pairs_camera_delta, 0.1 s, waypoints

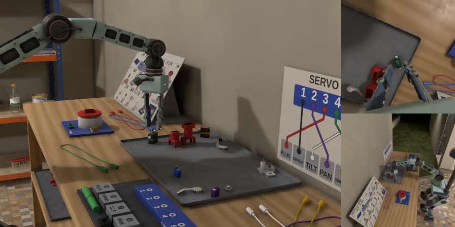R -65 33 1657, -2 97 24, -87 -14 47, 36. Base. Camera 540, 1 -97 -25

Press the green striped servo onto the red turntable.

position x=+0 y=+6 z=+2 rotation rx=+0.1 ry=+0.1 rz=-0.1 | base forward=+0 left=+0 turn_left=+0.0
